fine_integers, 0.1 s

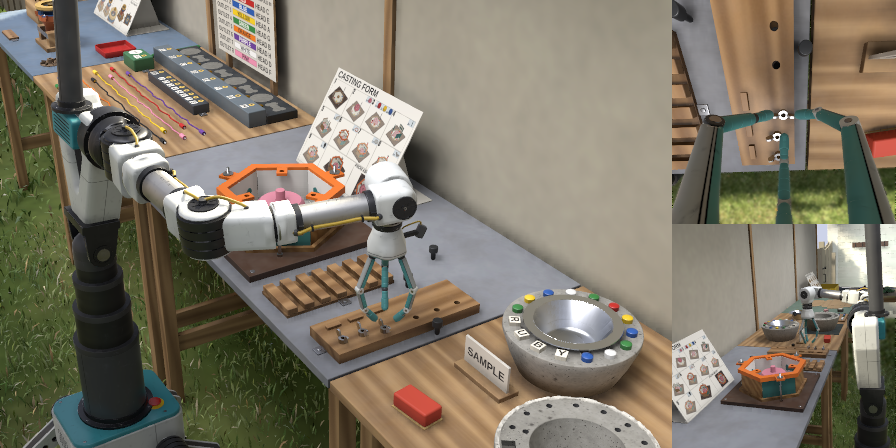R 385 -673 68, 0 0 -100, -56 -83 0, 37, tips 0 -25 199, 22 13 200, -22 13 199. Base. Camera -581 -1978 1138, 48 74 -47, 84 -55 -1
38525,-67321,6751,30022,-9184,25,3746,0,-2490,19932,2202,1268,19950,-2155,1283,19925,0,0,0

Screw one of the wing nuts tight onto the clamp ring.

38516,-67272,6368,30019,-9185,24,3728,0,-2477,19941,2222,1297,19943,-2185,1310,19919,9,-15,1
